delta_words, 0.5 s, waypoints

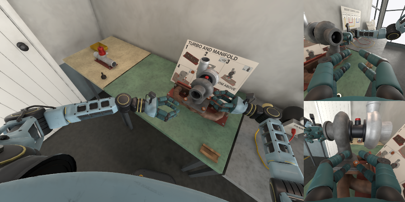R 319 456 349, -87 4 49, 49 0 87, 18, tips 19 -17 132, 19 17 131, -19 13 130, -19 -17 131. L 100 422 260, 99 14 -5, -5 0 -100, 18, tips 19 18 131, 19 -17 131, -19 -17 131, -19 17 131. Base. Head 11 54. Camera 633, 0 81 59, 100 0 0

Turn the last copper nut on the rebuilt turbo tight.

R left 14 down 1 away 23 tipaway 0 open 1t500500500i500500500m500504501r500501501 L right 1 away 1 tipaway 0t500500500i500499500m500500500r500500500 B500500500
